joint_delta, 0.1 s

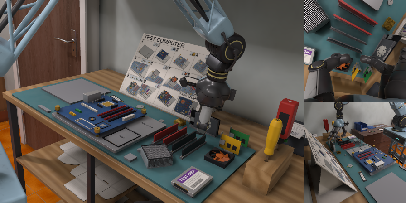R joints 10 30 5 101 9 47 -48, 732 -39 86, 5 15 -99, 81 57 13, 25, tips 0 -25 158, 30 125 157, 0 23 160, -30 122 159. Torso joints 463. Base. Camera 79 -598 514, 57 72 -39, 80 -59 8

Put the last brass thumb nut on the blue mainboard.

R541543539424468563347501t500500500i500500500m500500500r500504497 B500500500
